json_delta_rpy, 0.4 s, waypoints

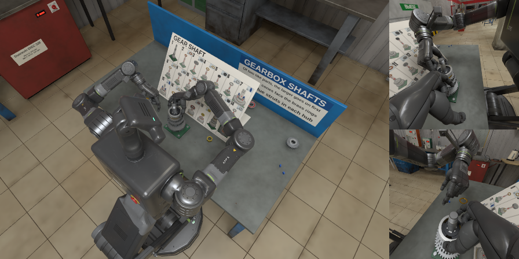R 357 160 945, -50 0 -87, 1 100 0, 43, tips 15 6 125, 15 84 125, 6 45 63, -10 43 56, -22 42 51. L 283 263 954, -43 -26 -87, -50 87 -1, 46, tips 15 -5 124, 15 -89 125, 6 -44 74, -10 -40 66, -22 -39 59. Base. Camera -97 -366 1924, 38 33 -86, 65 -76 -1

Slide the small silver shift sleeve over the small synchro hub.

{"right": {"position": {"x": 0.0, "y": 0.0, "z": -8.0}, "rotation": {"roll": 0.1, "pitch": 0.9, "yaw": 0.3}, "grip": 0.43, "thumb": {"thumb_x": 0.0, "thumb_y": -1.2, "thumb_z": 0.0}, "index": {"index_x": 0.0, "index_y": 1.0, "index_z": 0.0}, "middle": {"middle_x": 0.0, "middle_y": 0.2, "middle_z": 0.5}, "ring": {"ring_x": 0.6, "ring_y": -1.3, "ring_z": 0.4}, "little": {"little_x": 0.7, "little_y": -0.8, "little_z": 0.4}}, "left": {"position": {"x": -0.2, "y": -0.2, "z": -0.2}, "rotation": {"roll": 0.4, "pitch": 0.1, "yaw": 0.4}, "thumb": {"thumb_x": 0.0, "thumb_y": 0.7, "thumb_z": 0.0}, "index": {"index_x": 0.0, "index_y": -0.2, "index_z": 0.0}, "middle": {"middle_x": 0.0, "middle_y": 0.0, "middle_z": -1.1}, "ring": {"ring_x": 0.0, "ring_y": -0.1, "ring_z": 0.1}, "little": {"little_x": 0.0, "little_y": -0.4, "little_z": -0.9}}, "base": {"forward": -0.1, "left": 0.1, "turn_left": 0.0}}
